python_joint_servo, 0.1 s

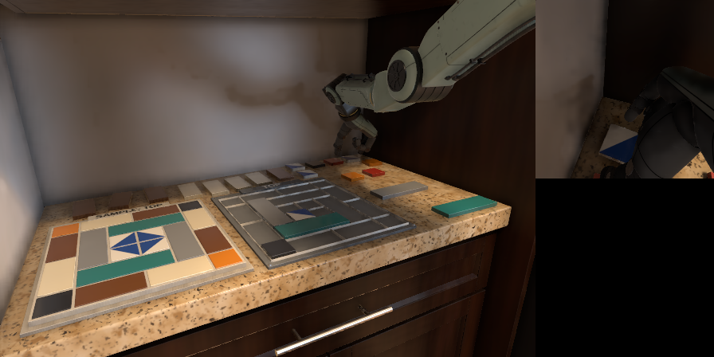R joints 16 51 37 -33 -67 103, 818 -314 36, 42 0 -91, -21 -97 -10, 45, tips 20 12 148, 20 99 148, 8 53 90, -13 48 79. Torso joints 732. Base. Camera -50 501 341, 82 -47 -32, -50 -86 -3
arm.servo_j([0.283, 0.889, 0.642, -0.579, -1.171, 1.795])
arm.gripper.move(0.045)
arm.move_thumb(0.020, 0.012, 0.148)
arm.move_index(0.020, 0.099, 0.148)
arm.move_middle(0.008, 0.053, 0.090)
arm.move_ring(-0.013, 0.048, 0.079)
torso.move(0.732)
base.move(0.000, 0.000, 0.000)

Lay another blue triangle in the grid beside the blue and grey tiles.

arm.servo_j([0.269, 0.850, 0.674, -0.670, -1.121, 1.855])
arm.gripper.move(0.034)
arm.move_thumb(0.021, 0.021, 0.132)
arm.move_index(0.021, 0.093, 0.136)
arm.move_middle(0.008, 0.053, 0.089)
arm.move_ring(-0.013, 0.048, 0.080)
